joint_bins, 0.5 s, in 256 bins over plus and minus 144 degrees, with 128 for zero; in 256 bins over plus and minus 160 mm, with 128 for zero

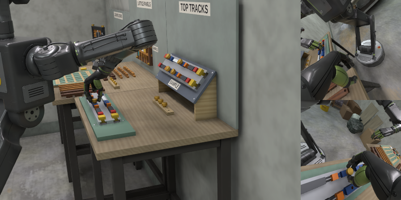R joints 110 47 -121 121 122 -40 -47, 342 -87 64, 0 0 -100, -16 99 0, 19, tips 7 30 123, 25 62 125, 5 66 126, -10 41 56, -22 42 51. L joints 87 62 -91 86 124 -97 -106, 403 321 65, 0 0 -100, 66 75 0, 30, tips 15 -24 124, 24 -69 125, 6 -70 125, -10 -40 66, -21 -39 60. Torso joints 383. Base. Camera -781 -1276 516, 75 59 -28, 60 -80 -6

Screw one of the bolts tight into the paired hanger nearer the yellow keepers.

120 120 137 116 138 104 94 47 134 131 129 127 132 128 129 125 127 128 127 136 129 126 135 128 128 128 128 128 128 128 81 128 128 128 128 128 128 128 128 128 128 128 128 128 128 128 128 128 128 128
